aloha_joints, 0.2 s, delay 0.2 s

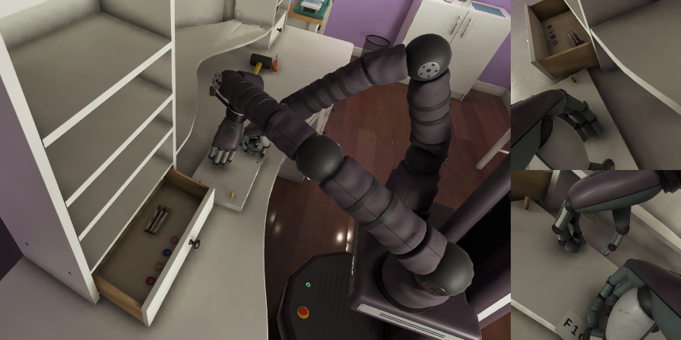R joints -55 40 -53 116 41 6 -28, 573 -162 15, 0 0 -100, 100 0 0, 0, tips 18 36 121, 18 45 122, 7 35 72, -8 34 63, -22 33 57. L joints -14 67 30 50 117 -87 -40, 679 -101 47, 21 -35 -91, 1 -93 36, 41, tips 15 -15 139, 21 -68 141, 3 -74 143, -13 -70 136, -27 -72 121. Torso joints 357. Camera 432 687 765, 10 -72 -69, -95 -28 16
[-0.249, 1.165, 0.525, 0.868, 2.034, -1.517, -0.690, 0.36, 0.015, -0.015, 0.139, 0.021, -0.068, 0.141, 0.003, -0.074, 0.143, -0.013, -0.070, 0.136, -0.027, -0.072, 0.121, -0.965, 0.692, -0.929, 2.021, 0.717, 0.104, -0.488, 0.00, 0.018, 0.036, 0.121, 0.018, 0.045, 0.122, 0.007, 0.035, 0.072, -0.008, 0.034, 0.063, -0.022, 0.033, 0.057, 0.357]

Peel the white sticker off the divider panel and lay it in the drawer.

[-0.244, 1.167, 0.525, 0.876, 2.032, -1.506, -0.685, 0.40, 0.015, -0.015, 0.139, 0.021, -0.068, 0.141, 0.003, -0.082, 0.145, -0.013, -0.070, 0.136, -0.027, -0.072, 0.121, -0.982, 0.691, -0.947, 2.023, 0.714, 0.114, -0.482, 0.00, 0.017, 0.035, 0.119, 0.019, 0.047, 0.120, 0.007, 0.035, 0.068, -0.009, 0.035, 0.059, -0.022, 0.034, 0.053, 0.357]
